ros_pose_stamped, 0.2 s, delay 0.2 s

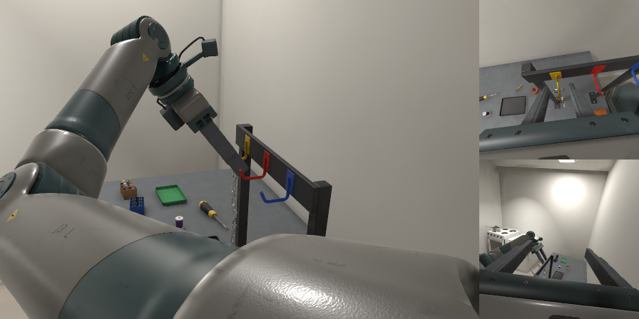R 475 123 1634, 57 82 -7, 82 -57 0, 128. L 678 550 1274, 39 -47 -79, -77 -63 0, 47. Camera 18 326 1551, 89 29 -36, 32 -95 4
right_pose: {position: {x: 0.4745, y: 0.1234, z: 1.6343}, orientation: {x: -0.649, y: -0.339, z: -0.603, w: 0.316}}
right_gripper: {position: 0.1280}
left_pose: {position: {x: 0.6782, y: 0.5498, z: 1.2745}, orientation: {x: 0.855, y: -0.405, z: 0.291, w: 0.139}}
left_gripper: {position: 0.0468}

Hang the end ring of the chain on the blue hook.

right_pose: {position: {x: 0.4743, y: 0.1236, z: 1.6344}, orientation: {x: -0.649, y: -0.339, z: -0.604, w: 0.316}}
left_pose: {position: {x: 0.6813, y: 0.5466, z: 1.2686}, orientation: {x: 0.855, y: -0.406, z: 0.292, w: 0.136}}
left_gripper: {position: 0.0399}
